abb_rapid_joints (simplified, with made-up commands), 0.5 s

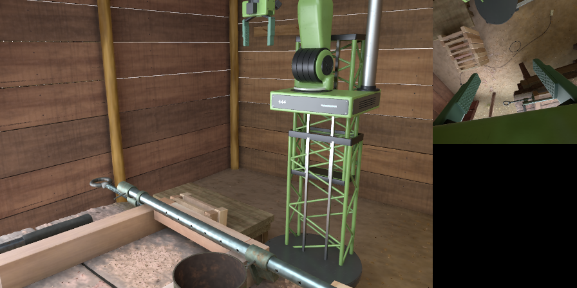R joints 8 0 147 0 34 0, 391 -44 1288, 0 0 -100, 12 99 0, 104. Torso joints 816. Base. Camera 1470 714 1260, -72 -65 -25, -66 75 -2
MoveAbsJ [7.6,-0.4,146.7,-0.1,34.0,-0.4], v10, fine, tool0;
g_MoveTo 104.0;
Set_torso [815.6];
Set_base [0.0,0.0,0.0];

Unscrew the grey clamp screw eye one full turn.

MoveAbsJ [7.5,-0.4,146.7,-0.2,34.0,-0.3], v20, fine, tool0;
Set_base [0.1,13.1,-3.2];
